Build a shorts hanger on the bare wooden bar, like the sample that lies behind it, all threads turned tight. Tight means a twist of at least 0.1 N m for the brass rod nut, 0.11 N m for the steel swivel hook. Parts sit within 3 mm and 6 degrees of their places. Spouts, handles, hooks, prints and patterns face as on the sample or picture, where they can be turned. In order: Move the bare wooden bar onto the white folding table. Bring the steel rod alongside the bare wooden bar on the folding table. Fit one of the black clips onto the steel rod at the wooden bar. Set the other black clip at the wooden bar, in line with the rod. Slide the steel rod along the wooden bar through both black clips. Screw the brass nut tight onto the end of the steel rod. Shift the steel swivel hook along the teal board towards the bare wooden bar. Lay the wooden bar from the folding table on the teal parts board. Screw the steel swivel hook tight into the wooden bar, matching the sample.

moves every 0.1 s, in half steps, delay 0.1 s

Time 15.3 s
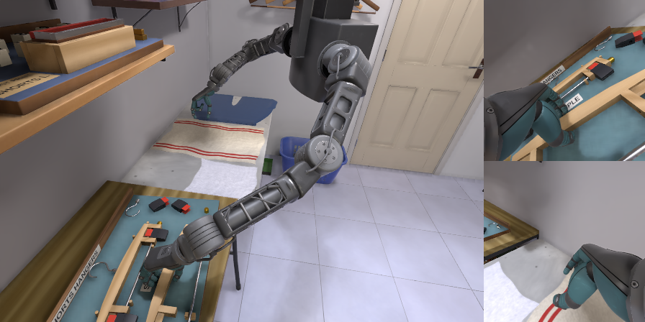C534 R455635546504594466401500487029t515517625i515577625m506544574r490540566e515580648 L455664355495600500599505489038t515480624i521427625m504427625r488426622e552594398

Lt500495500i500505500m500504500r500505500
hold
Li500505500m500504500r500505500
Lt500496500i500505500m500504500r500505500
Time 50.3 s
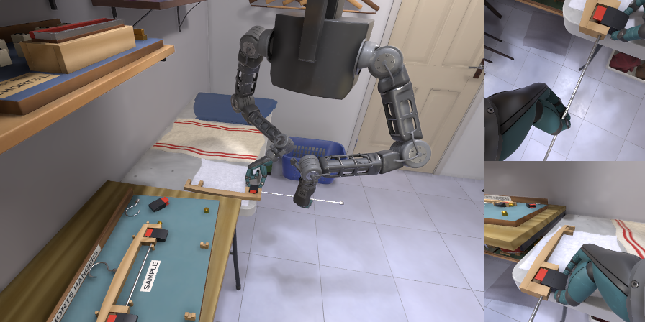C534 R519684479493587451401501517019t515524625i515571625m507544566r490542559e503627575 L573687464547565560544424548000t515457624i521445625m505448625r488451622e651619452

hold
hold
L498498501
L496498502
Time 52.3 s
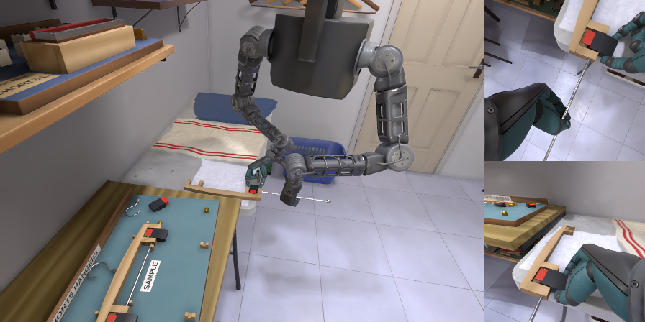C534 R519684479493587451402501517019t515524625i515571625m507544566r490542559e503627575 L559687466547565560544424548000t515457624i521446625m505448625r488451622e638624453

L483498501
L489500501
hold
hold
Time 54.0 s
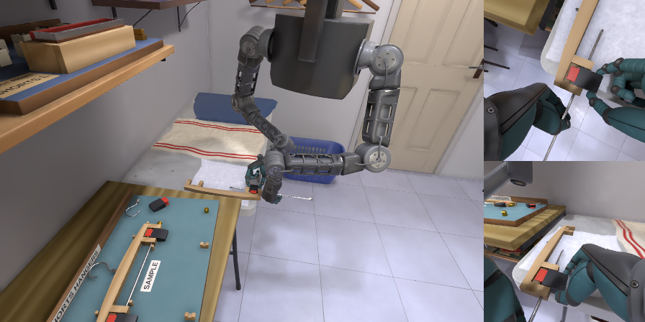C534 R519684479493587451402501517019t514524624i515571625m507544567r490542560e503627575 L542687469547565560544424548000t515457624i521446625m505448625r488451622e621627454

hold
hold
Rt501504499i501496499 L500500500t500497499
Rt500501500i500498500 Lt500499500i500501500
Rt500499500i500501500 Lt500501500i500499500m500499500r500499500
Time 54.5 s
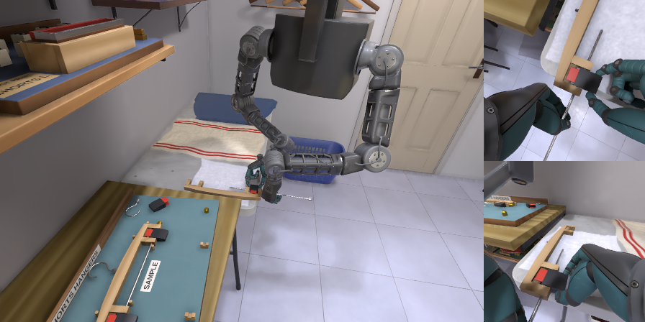C534 R519684479493587451401501517019t514523624i515571625m507544567r490542560e503627575 L541687469547565560544424548000t515457624i521446625m505448625r488451622e620627454

Rt500497500i500503500 Lt500503500i500497500m500496500r500496500
Rt500495500i500505500 Lt500505500i500495500m500494500r500495500
Rt500494500i500506500m500499503r500499503 Lt500517500i500483500m500486499r500483500
Rt501496500i500503500m500499505r500499505 Li500487500m500485500
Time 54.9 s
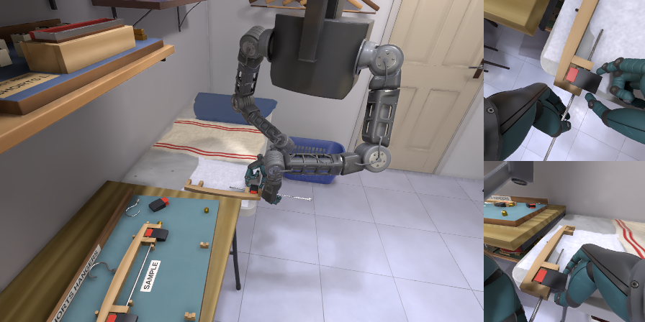C534 R519684479493587451401501517027t514518625i515576625m507544567r490541560e503627575 L541687469547565560544424548010t515464624i521438625m505440625r488443622e621627454

Rm500500506 Lt500512500i500492500r500490499
Rr500499503 Lr500493500
hold
Rm500500501r500500501
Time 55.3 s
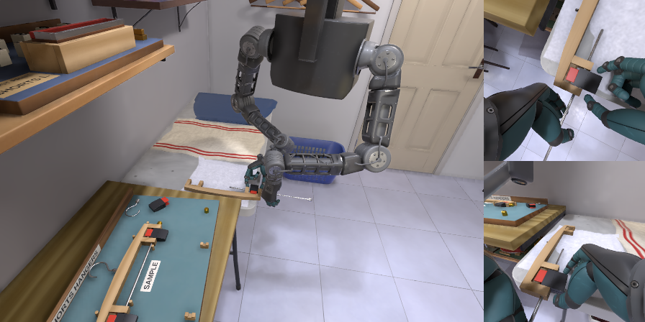C534 R519684479493587451401501517029t515516625i515577625m506544573r490540565e503627575 L541687469547565560544424548031t515476624i521430625m504429625r488430622e621627454

Rr500500501
hold
R500494500
R500488500
R500478500
R498468501500498500500
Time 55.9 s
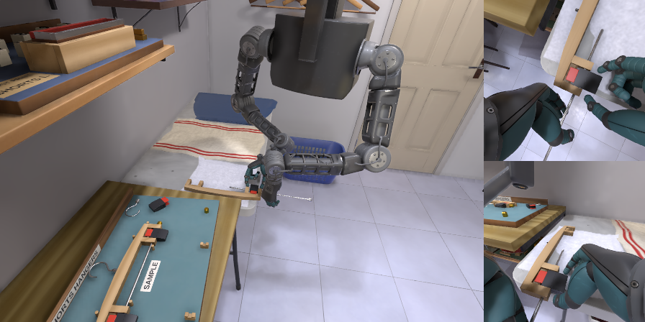C534 R519683479493587451402501517029t515516625i515577625m506544574r490540566e503627575 L541687469547565560544424548032t515476624i521430625m504429625r488429622e621627454

R494456496500494500500e482496504 L500498496
R485450491502488499500e470494501 L499494494
R469448479504478500500e449490499 L500486485
R451454470507466501500 L502478479
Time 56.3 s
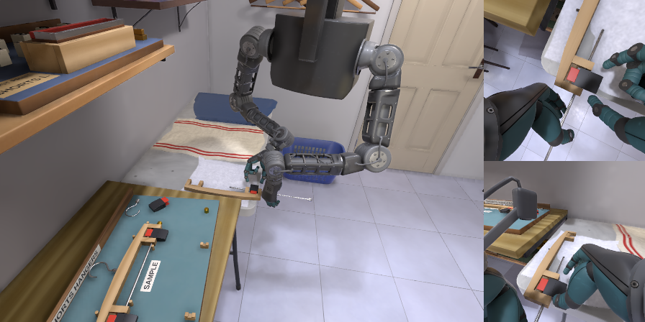C534 R517673478496587452401502511029t515516625i515577625m506544574r490540566e497625576 L541686468547565560544424548032t515476624i521430625m504429625r488429622e621626454

R433460458510452502500 L506468475
R422464450512442503500 L510462473e510490478
R418464445512438503500 L511466480
R418464445512436503500e378438479 L509476485
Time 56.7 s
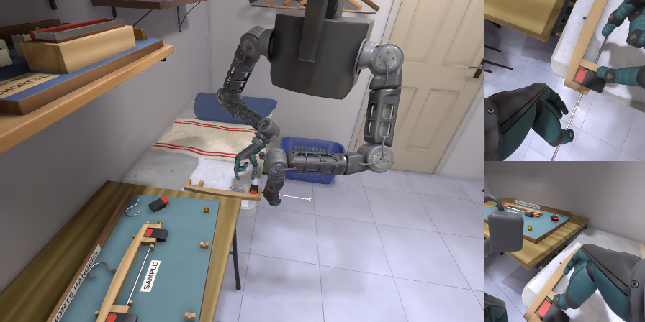C534 R506666471508590458402500482029t515516625i515577625m506544574r490540566e482621575 L543680464547565560544424548032t515476624i521430625m504429625r488429622e622625451

R418464445511436506500e381428475 L506486495
R416464446510436508500 L502494499
R418464445510436508500
R420466446510436508500
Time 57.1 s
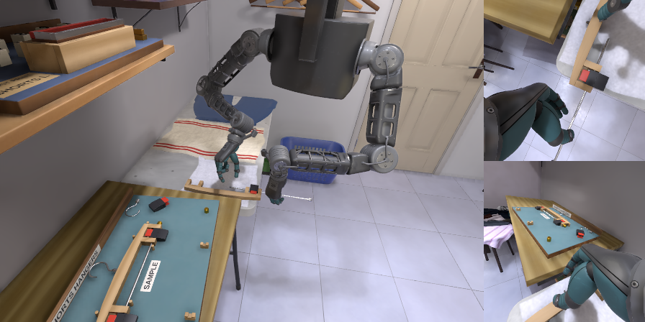C534 R488658458520594474423499436029t515516625i515577625m506544574r490540566e455604568 L544677462547565560544424548032t515476624i521430625m504429625r488429622e623624449

R420468446509436509500
R420474446507436510500
R420480446505436511500
R421484448505436511500
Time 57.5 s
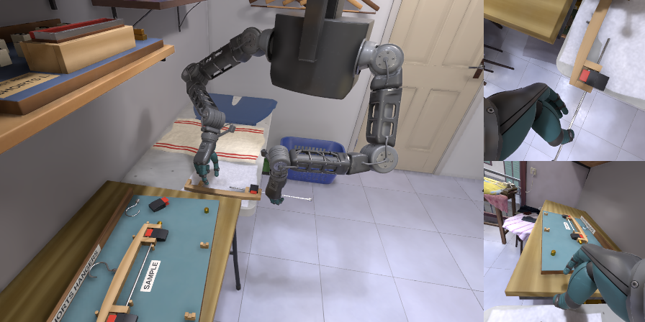C534 R472652448522597490459500409029t515516625i515577625m506544574r490540566e443591560 L544677462547565560544424548032t515476624i521430625m504429625r488429622e623624449

R423488447503438512500
R426492448501438511500
R427496450499436512500
R424498449497436512500 L500500500
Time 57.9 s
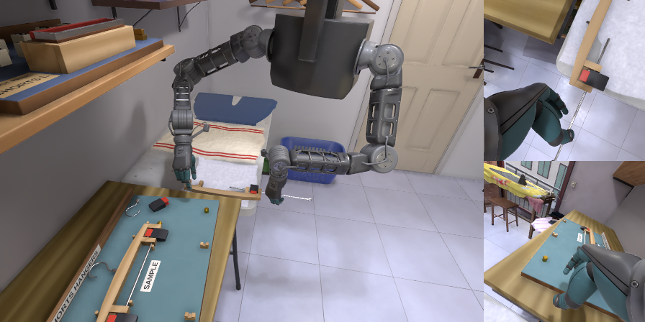C534 R456650437516599500502500400029t515516625i515577625m506544574r490540566e440587548 L544677462547565560544424548032t515476624i521430625m504429625r488429622e623624449

R424500449497434512500
R424500449495434513500
R429504451494438511500
R434512456494444511500
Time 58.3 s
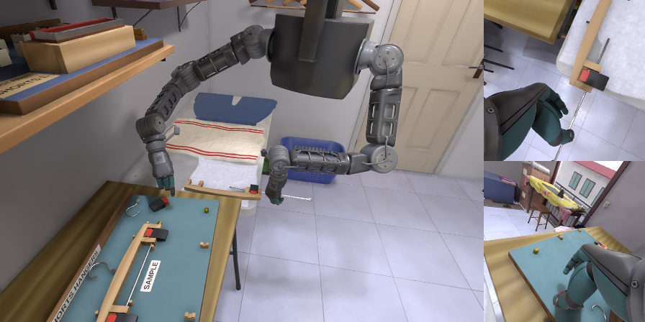C534 R440650427507600502546499411029t515516625i515577625m506544574r490540566e443589529 L544677462547565560544424548032t515476624i521430625m504429625r488429622e623624449

R447520465495456509500
R461524476497468508500
R475526489498480505500
R488522497
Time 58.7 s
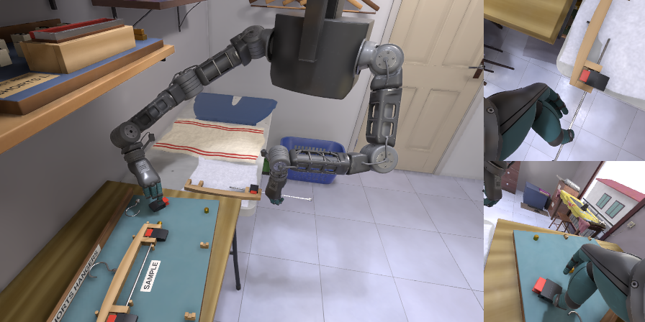C534 R430654420502600500569499428029t515516625i515577625m506544574r490540566e449588512 L544677462547565560544424548032t515476624i521430625m504429625r488429622e623624449

R496514500
hold
hold
hold
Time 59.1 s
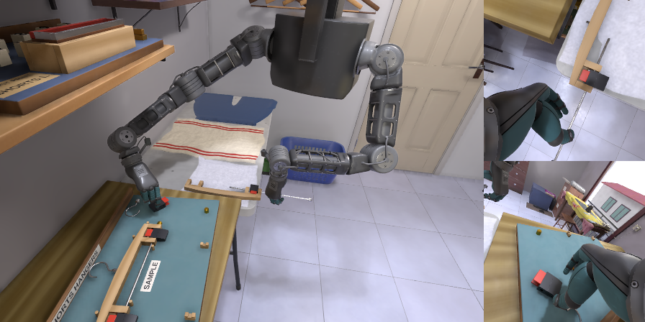C534 R429656420501600500571499429029t515516625i515577625m506544574r490540566e450588511 L544677462547565560544424548032t515476624i521430625m504429625r488429622e623624449

R498504501
R498510501
R500516500
R500522500
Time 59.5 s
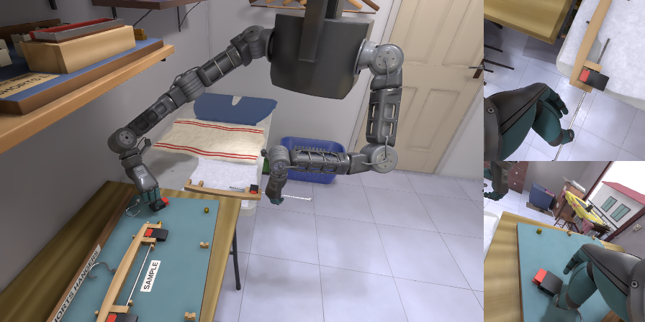C534 R429658420501600500570499429029t515516625i515577625m506544574r490540566e450588510 L544677462547565560544424548032t515476624i521430625m504429625r488429622e623624449

R498526501499500503500
R498526501
R498520501
R499512498
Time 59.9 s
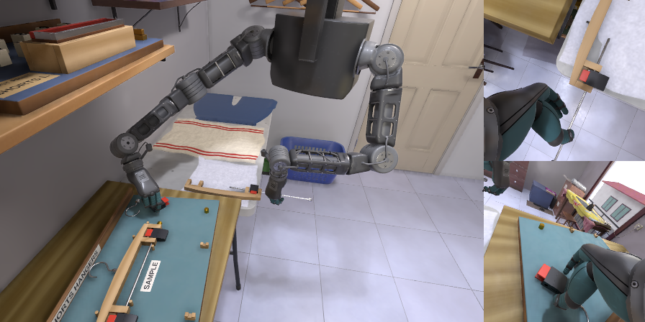C534 R429663420500600499570500429029t515516625i515577625m506544574r490540566e452589509 L544677462547565560544424548032t515476624i521430625m504429625r488429622e623624449

hold
hold
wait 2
Lt500504501i500495501m500504498r500501499
Lt499515502i498483502m500517487r500512493
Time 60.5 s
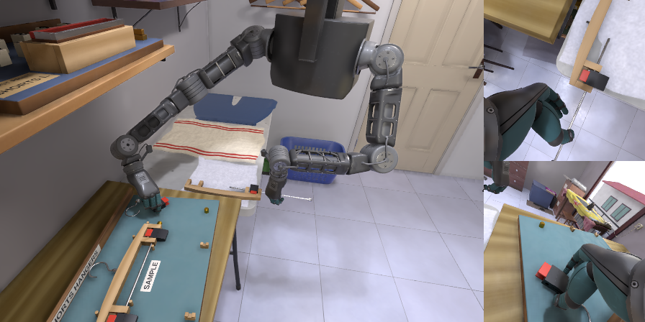C534 R428663420500600499570500429029t515516625i515577625m506544574r490540566e452590508 L544677462547565560544424548032t515476624i521430625m504429625r488429622e623624449

Lt500527501i496472500m501525469r501527476
Lt500529498i495474498m502521461r502529456
Lt500521497i496482497m501509470r501517459
Lm501500483r501503475
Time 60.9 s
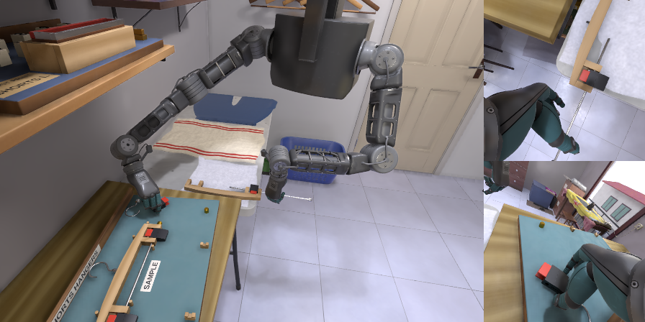C534 R428663420500600499570500429029t515516625i515577625m506544574r490540566e452590508 L544677462547565560544424548063t515505625i516399625m506456588r489461585e623624449

Lt500504499m500500492r501500491
Lm500500495r500499495
Lr500499496
Rt500505500i500495500 Lt500495501i500505501
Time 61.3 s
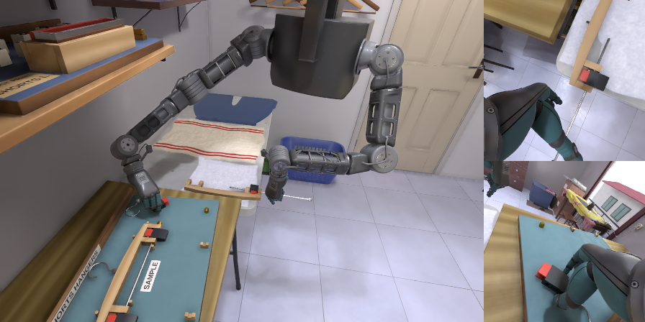C534 R428663420500600499570500429029t515516625i515577625m506544574r490540566e452590508 L544677462547565560544424548071t515512623i515396624m506456575r490461568e623624449

L502500499t500489501i500512501
Rt500505500i500495500 L505500498500496500500t500485501i500512500
Rt500505500i500495500 L512500497501492502500t500487500i500508499
Rt500504500i500495500 L516500497502490504500t500488500i500509499
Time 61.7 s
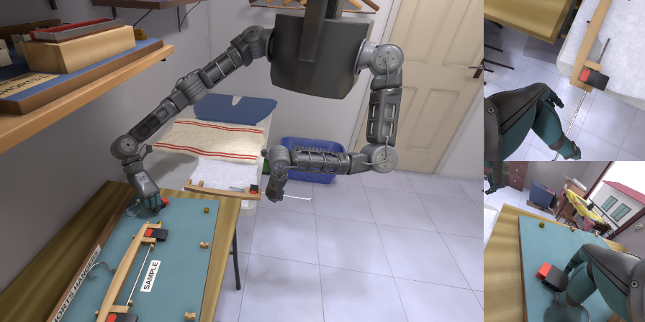C534 R428663420500600499570500429021t515521625i515572625m507544574r490540566e452590508 L544677462546565561543424549051t515499624i515410626m506456574r490460566e625624450

Rt500500499i500499500 L523500496502488504500t500487500i500512500
Rt501504499i501496499r500500499 L527500496502484505500t500487500i500513500
R500490500t501509498i501492498m500500497r500500497 L528502494504482505500t500489500i500512500
R501480502t501512498i502489498 L531500495504482505500t500491500i500510500
